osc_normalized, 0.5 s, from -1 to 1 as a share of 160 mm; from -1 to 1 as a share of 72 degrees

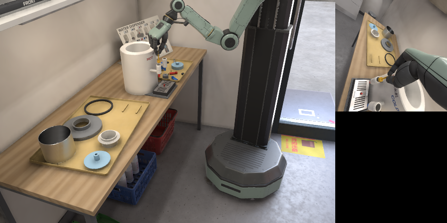R 390 -465 1074, -5 -17 -98, 93 -36 2, 0, tips 19 45 148, 22 65 150, 8 54 75, -13 52 67. Base. Camera 1676 371 1683, -71 -44 -55, -50 86 -4

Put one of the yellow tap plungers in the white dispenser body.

[0.012, -0.003, -0.065, 0.009, -0.017, 0.000, 1.00, 0.000, 0.000, 0.000, 0.000, 0.000, 0.000, 0.000, 0.000, 0.000, 0.000, 0.000, 0.000, 0.000, 0.000, 0.000]
